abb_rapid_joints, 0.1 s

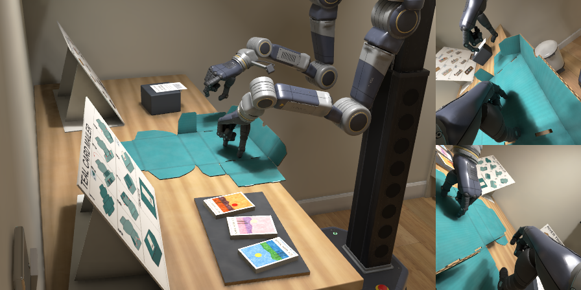R joints 1 -1 -11 112 9 -51 -24, 500 -102 935, 45 -1 -89, 79 47 39, 35, tips 15 12 111, 15 81 112, 6 43 75, -10 40 66, -21 39 59. L joints 0 22 3 83 34 -90 -80, 499 118 857, 16 4 -99, -20 98 0, 45, tips 13 -6 124, 13 -90 125, 6 -43 73, -10 -41 65, -21 -40 58. Torso joints 629. Base. Camera 970 1481 1544, -27 -86 -43, -96 28 3
T_ROB_R: MoveAbsJ [1.2,-0.6,-11.3,112.1,9.0,-50.6,-24.1], vmax, fine, tool0;
T_ROB_R: g_MoveTo 34.5;
T_ROB_R: Set_thumb [15.2,12.5,111.1];
T_ROB_R: Set_index [15.3,80.9,111.9];
T_ROB_R: Set_middle [5.7,43.0,74.6];
T_ROB_R: Set_ring [-10.2,39.8,66.4];
T_ROB_R: Set_little [-21.1,38.9,59.3];
T_ROB_L: MoveAbsJ [0.1,22.4,2.9,83.0,33.9,-90.2,-79.7], vmax, fine, tool0;
T_ROB_L: g_MoveTo 45.1;
T_ROB_L: Set_thumb [13.5,-6.4,124.2];
T_ROB_L: Set_index [12.9,-89.7,125.2];
T_ROB_L: Set_middle [6.2,-43.4,73.5];
T_ROB_L: Set_ring [-9.6,-40.7,64.6];
T_ROB_L: Set_little [-20.8,-39.6,58.5];
Set_torso [629.3];
Set_base [0.0,0.0,0.0];

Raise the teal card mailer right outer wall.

T_ROB_R: MoveAbsJ [1.9,-11.3,-11.6,117.1,0.1,-42.3,-15.9], vmax, fine, tool0;
T_ROB_R: g_MoveTo 34.7;
T_ROB_R: Set_thumb [15.2,12.2,111.1];
T_ROB_R: Set_index [15.8,81.6,112.2];
T_ROB_R: Set_ring [-10.4,39.9,66.1];
T_ROB_R: Set_little [-20.8,38.9,59.3];
T_ROB_L: MoveAbsJ [0.2,21.9,2.8,81.1,33.4,-89.3,-80.5], vmax, fine, tool0;
T_ROB_L: g_MoveTo 48.7;
T_ROB_L: Set_thumb [15.1,-3.5,124.4];
T_ROB_L: Set_index [15.0,-91.2,125.6];
T_ROB_L: Set_middle [6.2,-43.5,73.6];
T_ROB_L: Set_ring [-9.6,-40.7,64.7];
T_ROB_L: Set_little [-20.6,-39.6,58.5];
Set_torso [628.4];
